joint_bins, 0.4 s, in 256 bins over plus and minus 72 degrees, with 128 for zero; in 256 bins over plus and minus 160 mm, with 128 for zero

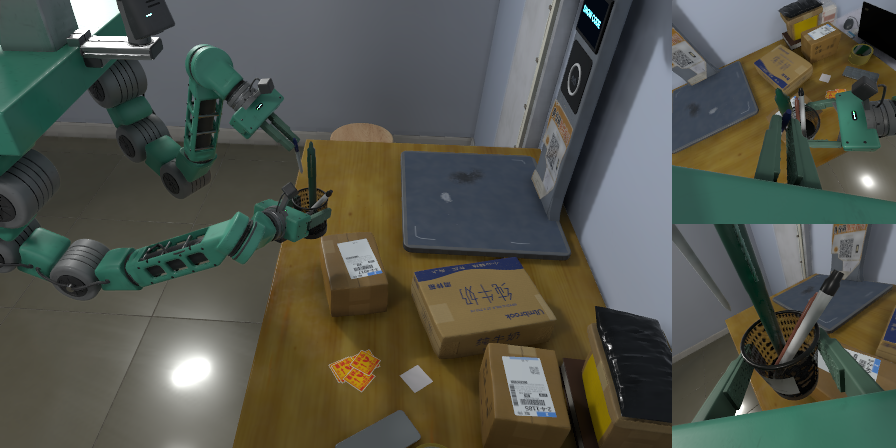R joints 3 -31 83 63 89 -92 150, 534 -60 239, 46 83 -31, 88 -48 0, 75. L joints -33 22 36 101 113 139 105, 503 -29 374, 75 -22 -63, -53 -77 -36, 9. Torso joints 130. Base. Camera 659 -985 963, -6 77 -64, 100 7 0

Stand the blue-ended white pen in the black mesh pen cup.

128 128 128 128 128 128 128 170 125 125 109 150 162 86 184 0 128 128 128 128
